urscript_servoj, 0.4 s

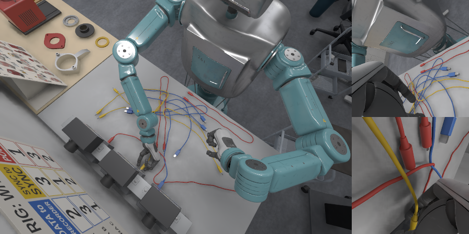R joints 92 9 -108 71 36 -26 -22, 679 37 17, 84 -8 -53, -10 95 -30, 11, tips 15 28 124, 15 65 126, 6 43 77. L joints 105 49 -73 88 131 -100 -101, 486 208 253, 18 -25 -95, 81 58 0, 12, tips 15 -28 124, 15 -66 126, 6 -43 74. Torso joints 193. Base. Camera 659 174 809, -31 -20 -93, -62 78 4
servoj([1.6124, 0.1610, -1.8898, 1.2434, 0.6256, -0.4581, -0.3870]) # right
rq_move(225) # right
set_thumb([0.015, 0.028, 0.124]) # right
set_index([0.015, 0.065, 0.126]) # right
set_middle([0.006, 0.043, 0.077]) # right
servoj([1.8362, 0.8556, -1.2706, 1.5376, 2.2906, -1.7368, -1.7607]) # left
rq_move(224) # left
set_thumb([0.015, -0.028, 0.124]) # left
set_index([0.015, -0.066, 0.126]) # left
set_middle([0.006, -0.043, 0.074]) # left
set_torso([0.193])
set_base([0.000, 0.000, 0.0000])

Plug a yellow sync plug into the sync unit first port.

servoj([1.4952, 0.2322, -1.7219, 1.2996, 0.4347, -0.4483, -0.2521]) # right
set_thumb([0.015, 0.028, 0.125]) # right
set_middle([0.006, 0.044, 0.078]) # right
servoj([1.8369, 0.8565, -1.2701, 1.5382, 2.2913, -1.7372, -1.7604]) # left
rq_move(223) # left
set_thumb([0.016, -0.027, 0.124]) # left
set_index([0.015, -0.066, 0.125]) # left
set_middle([0.007, -0.044, 0.074]) # left
set_base([0.000, 0.000, 0.0003])
